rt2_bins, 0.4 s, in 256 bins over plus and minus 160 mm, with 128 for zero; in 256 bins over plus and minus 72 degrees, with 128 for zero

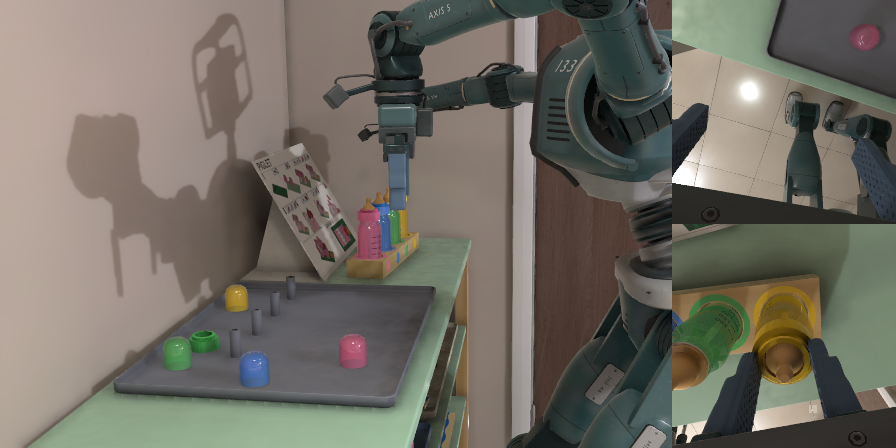R 421 -675 157, 1 0 -100, -10 -99 0, 37. L 366 274 292, 0 0 -100, 0 -100 0, 110. Base. Camera 309 1414 468, 12 -97 -19, -99 -12 -3

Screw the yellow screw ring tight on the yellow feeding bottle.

0 128 128 134 127 128 203 134 128 128 128 128 128 128 0 128 128 128
